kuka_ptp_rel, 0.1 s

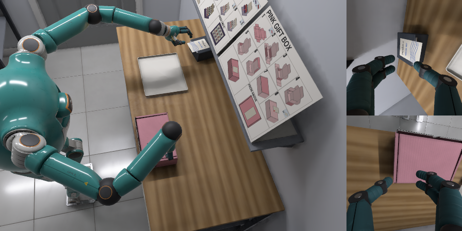R joints 84 59 -42 80 90 -105 -60, 554 -247 992, -3 17 -99, -15 97 17, 46, tips 0 -32 145, 12 31 146, -12 31 147. L joints 97 61 -85 60 59 -38 55, 797 382 983, 79 16 -60, -58 -12 -80, 36, tips 0 27 145, 12 -26 147, -12 -26 147. Torso joints 447. Base. Camera 412 -733 2120, 16 49 -86, 98 -21 7

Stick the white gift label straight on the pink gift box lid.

R: GRIP(45.5)
L: PTP_REL {A1 -3.51, A2 0.16, A3 1.39, A4 2.23, A5 -11.61, A6 1.29, A7 9.49}
L: GRIP(25.6)
